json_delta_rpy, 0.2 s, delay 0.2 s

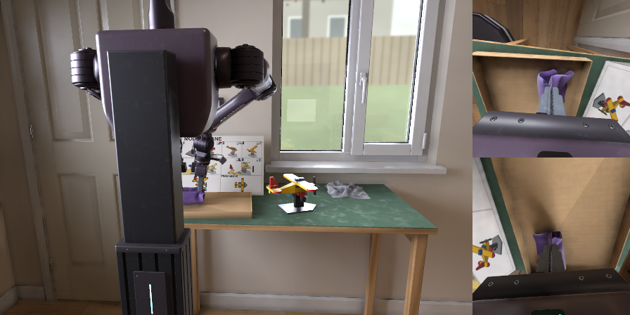R 483 -5 79, 13 13 -98, -99 -5 -14, 3. L 479 85 79, 14 -11 -98, 99 4 14, 3. Base. Camera -865 -271 514, 97 8 -21, 8 -100 -1

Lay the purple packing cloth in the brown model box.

{"right": {"position": {"x": -25.4, "y": -1.6, "z": -14.9}, "rotation": {"roll": 0.3, "pitch": -5.0, "yaw": 0.0}, "grip": 0.04}, "left": {"position": {"x": -25.4, "y": -1.1, "z": -14.4}, "rotation": {"roll": 0.1, "pitch": -5.2, "yaw": 0.0}, "grip": 0.01}}
